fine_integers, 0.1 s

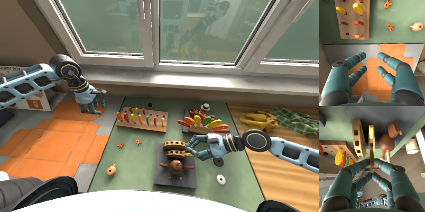R 284 -116 160, 0 77 -64, -100 0 0, 3, tips 18 -9 131, 19 10 131, -19 5 130, -19 -5 130. L 412 337 221, 0 0 -100, -100 1 0, 24, tips 19 20 131, 19 -20 131, -19 -20 131, -19 20 131. Base. Camera 128 7 632, 62 6 -78, 9 -100 0
28417,-11572,16007,-16992,16980,8045,291,1845,-938,13069,1857,973,13144,-1857,525,12973,-1857,-519,12975,41247,33716,22081,-22041,22363,-41,2404,1891,1998,13068,1857,-2026,13118,-1857,-1968,13141,-1857,1959,13072,0,0,0

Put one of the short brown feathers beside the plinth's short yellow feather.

28387,-11340,15539,-17020,16996,8032,0,1845,596,12311,1857,-1429,11779,-1857,-1350,11839,-1857,1337,11833,41229,33723,22093,-22045,22363,-55,2416,1894,2073,13066,1857,-2056,13112,-1857,-1957,13146,-1857,1921,13060,-5,-6,2
